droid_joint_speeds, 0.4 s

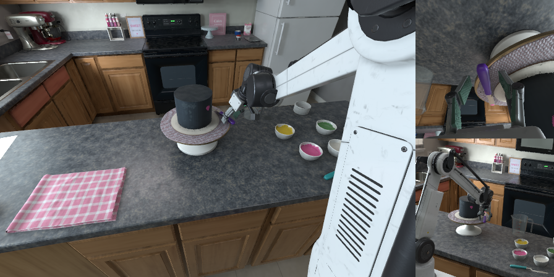R joints 7 22 127 15 68 -36, 726 -27 147, 39 19 -90, -44 90 0, 55. Torso joints 342. Base. Camera 64 186 614, 75 -13 -65, -17 -99 0

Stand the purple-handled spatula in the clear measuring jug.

[0.00, 0.00, 0.00, 0.00, 0.00, 0.00, 0.94, 0.000, 0.000, 0.000, 0.000]
